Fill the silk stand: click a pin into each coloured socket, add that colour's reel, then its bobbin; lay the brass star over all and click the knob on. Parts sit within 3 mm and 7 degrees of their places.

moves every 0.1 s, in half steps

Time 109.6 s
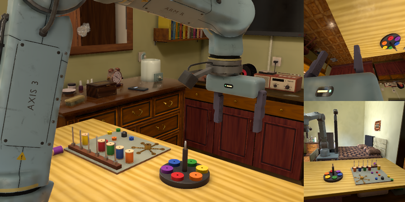C514 R534551409499600500426499567072e466488368

hold
B500503500
B500510500
B499519500
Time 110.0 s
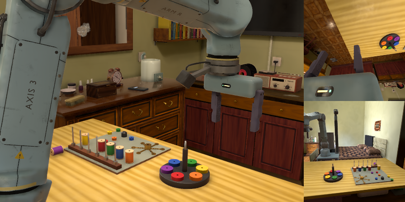C514 R533551410499600501426499567072e464488369

B499529500
B500538500
B499547500
B498553499
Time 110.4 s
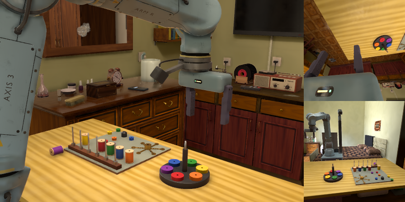C514 R519551422499600501426499567072e453488379

B499559499
B499562500
B498565500
B498566500
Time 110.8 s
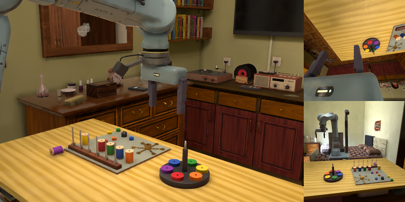C514 R499551440499600501426499567072e433488397

B499566499
B499563499
B498561500
B498556500
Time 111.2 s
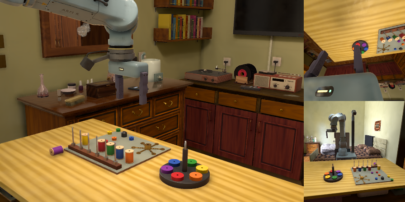C514 R480551456499600500426499567072e411488415

B499550500
B499544500
B499536500
B500527500
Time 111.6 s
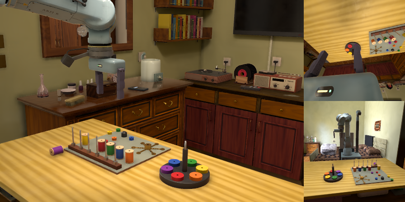C514 R464551470499600500426499567072e397488428

B500518500
B499508500
hold
hold
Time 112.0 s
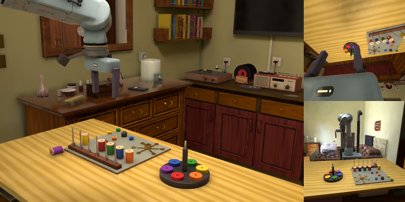C514 R462551472499600500426499567072e393488431

hold
hold
hold
hold
R502504511500516500466
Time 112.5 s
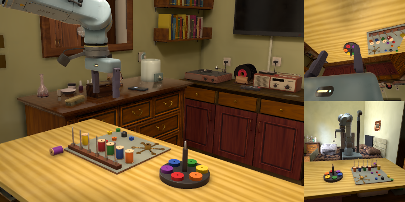C514 R462551472499600500426499567072e393488431

R504510521500536500500
R505516534498556501500
R507520541499570503500
R508522545498574504500
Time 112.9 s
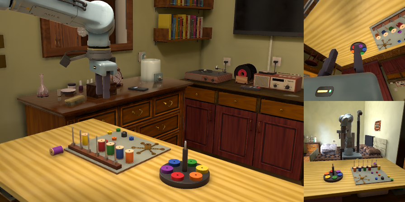C514 R463554478498600500457499590038e395490437

R507522548499578506500
R507524548500578507500
R507524548500576507500
R507524548501576509500
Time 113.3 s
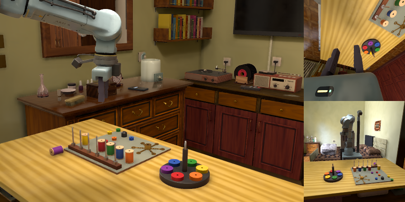C514 R464559487494600501506500600038e399494448

R505526549505578511500
R508528550508576512500
R509530551509576511500
R508532554511576510500e501522542
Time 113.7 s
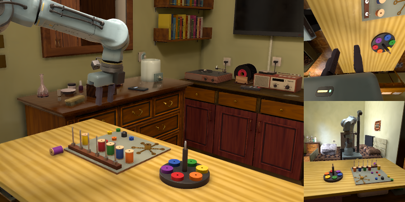C514 R466565500488599511565500576038e402498457

R507534555515578509500e496520543
R510536556518576510500
R512542556521574508500
R516556561522574505500
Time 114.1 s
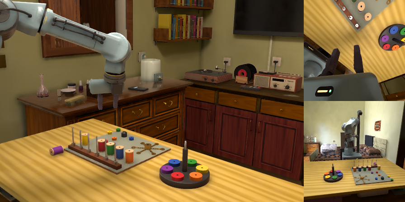C514 R468574512492595529596500527038e401503466

R514564562522570500500
R511566550518552498500
R507560533511532498500
R505540516506514498500
